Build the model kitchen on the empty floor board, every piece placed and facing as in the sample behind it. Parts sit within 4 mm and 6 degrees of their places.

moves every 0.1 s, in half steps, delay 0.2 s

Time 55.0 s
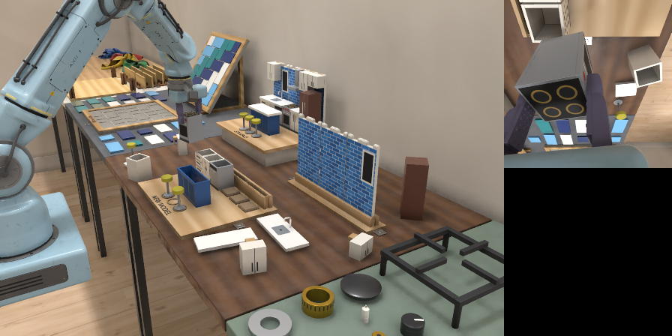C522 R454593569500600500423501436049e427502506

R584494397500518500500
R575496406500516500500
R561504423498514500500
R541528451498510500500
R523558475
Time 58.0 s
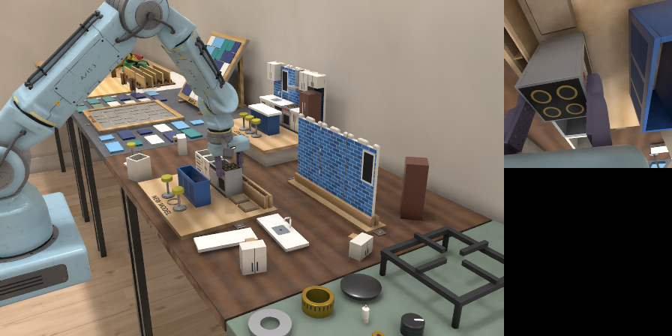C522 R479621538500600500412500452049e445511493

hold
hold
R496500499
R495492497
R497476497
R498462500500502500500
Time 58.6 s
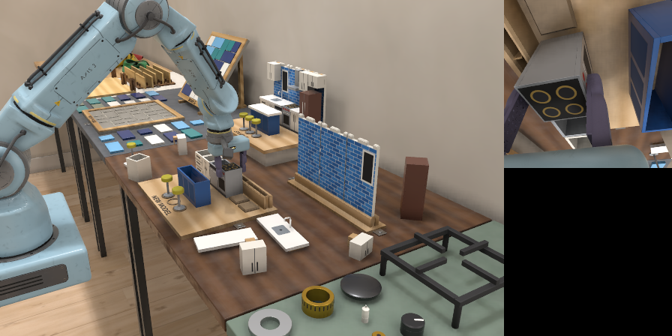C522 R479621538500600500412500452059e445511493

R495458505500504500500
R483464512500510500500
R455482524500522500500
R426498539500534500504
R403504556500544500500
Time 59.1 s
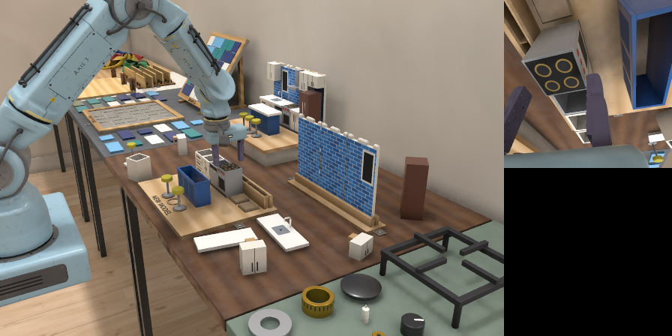C522 R477612539501600500411501455059e440505492

R389504565500552500500
R384504566500556500500
R382504565498556500500
R385506564498556501500
R382504565500556502500
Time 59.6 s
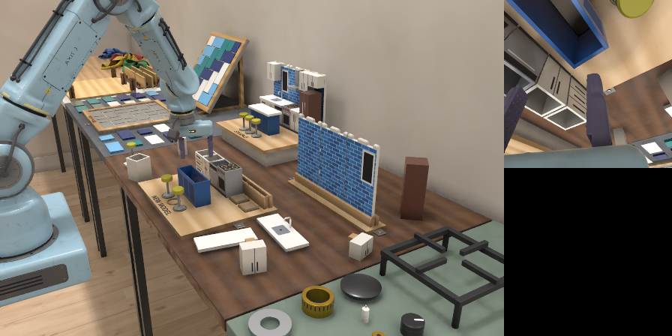C522 R451612554501600501400501496063e425501505

R385504564500556500500
R390504561500554500500
R399504555500548500500
R421506544500538500500
R451514529500524500500
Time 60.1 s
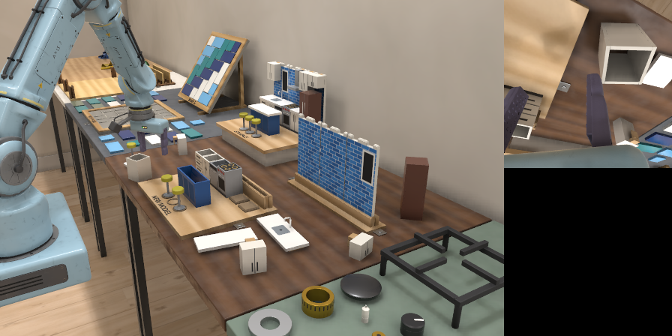C522 R420613571500600500411500546063e405500520

R476520515500512500500
hold
hold
hold
hold
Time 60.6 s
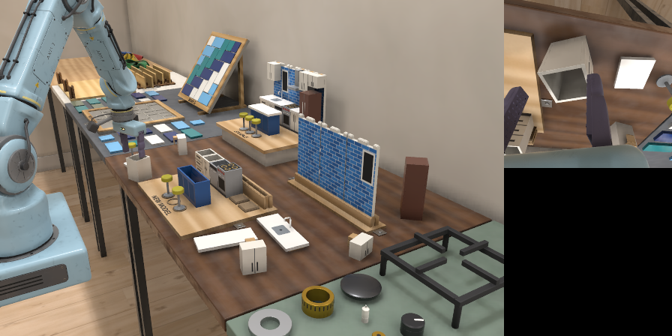C522 R407616578501600500422500563063e396503527

R506502510500500502500
R510508519
R510526517
R508540510500498500500
R505540505
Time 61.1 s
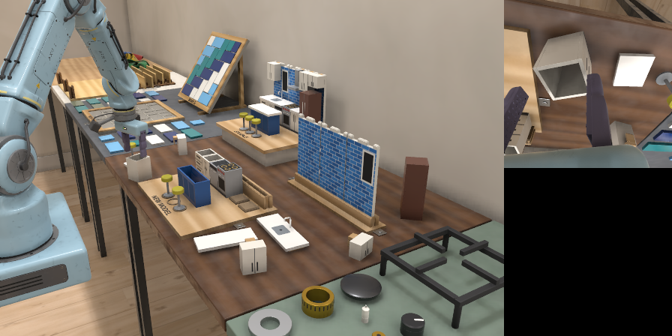C522 R409617580500600500422500563063e398504528

R501530502
R500516498
R503504497500500500482
R505500497
hold
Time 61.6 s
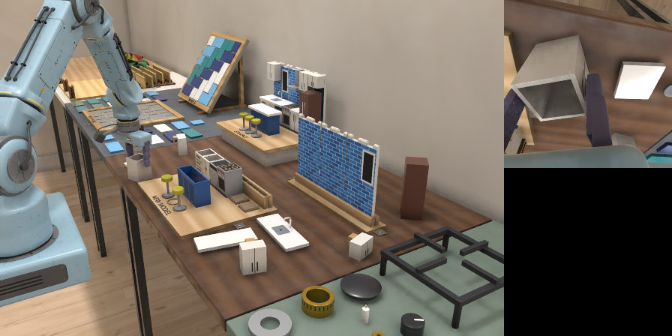C522 R409625582500600500422500562063e400509533

R500500500
hold
hold
R500496500500500500493
R500480500500500500504
R502458499
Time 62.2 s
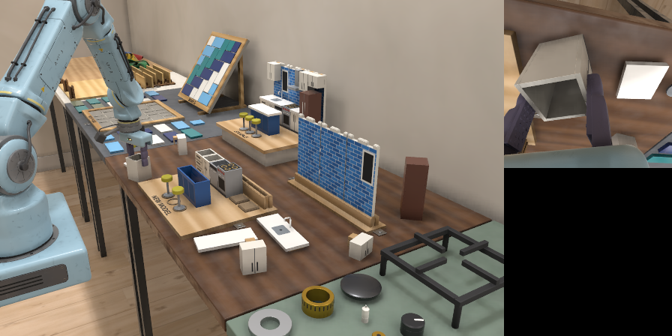C522 R410625581500600500422500562049e400509533

R515430489500494500500
R533416477500486500500
R561426454500472500500
R588450436500460500500
R605468425500454500500
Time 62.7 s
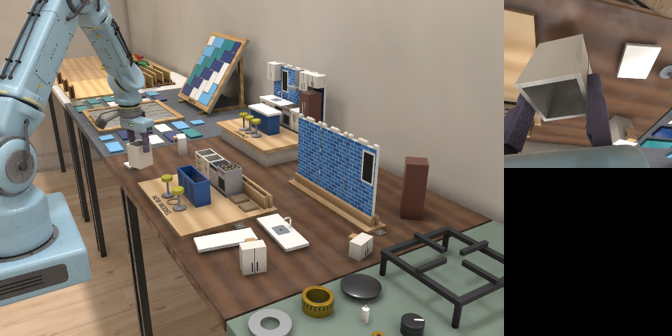C522 R414612579500600500419500558049e400502524

R611474421500450500500
R611476419500450500500
R609478420500450500500
R608478422500450500500
R611478421500450500500
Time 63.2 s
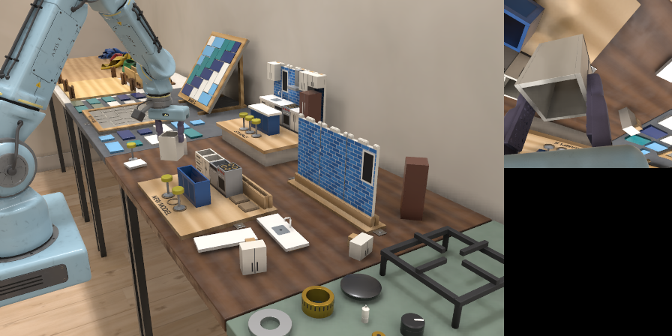C522 R441602559500600500402500519049e414495506

R611478421502452500500
R608478422502452500500
R601480426500454500500
R591488434500458498500
R563514454500470498500
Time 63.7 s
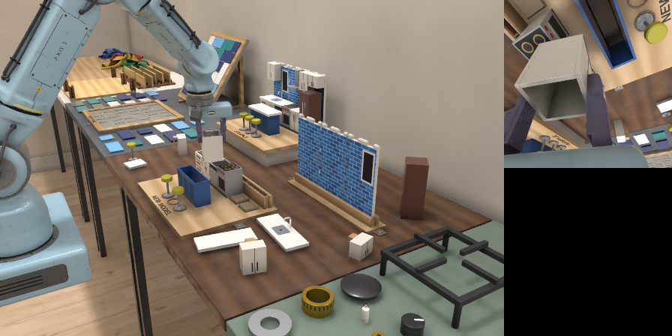C522 R470596537500600500403500474049e428495489

R535546474500484500500
R514586493500492500500
R502606499
R498590500
R498556501
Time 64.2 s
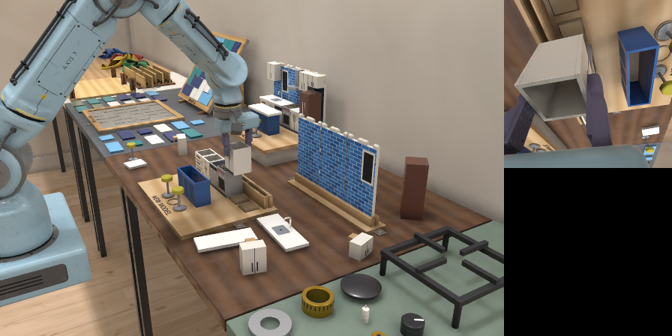C522 R485607526500600500412500452049e442505485

R498528500
hold
hold
hold
hold
